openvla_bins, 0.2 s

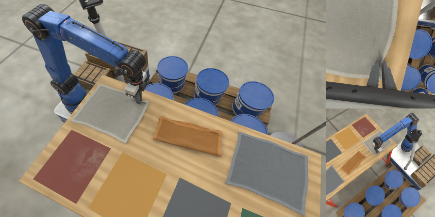R -128 -43 1037, -1 52 85, 41 -78 48, 9. Camera 1711, 1 -52 -86

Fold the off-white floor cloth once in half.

126 131 126 128 128 128 8
